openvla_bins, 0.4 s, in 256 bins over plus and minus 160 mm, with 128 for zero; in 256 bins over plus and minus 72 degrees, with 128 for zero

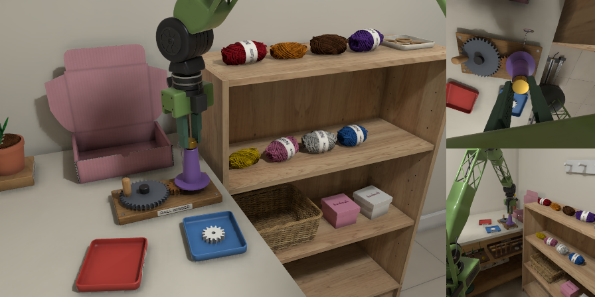R -75 -8 904, 1 89 45, 70 -32 64, 27. Base. Camera 531, -1 -89 -45

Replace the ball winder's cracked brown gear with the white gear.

128 128 128 128 130 129 102 128 128 128
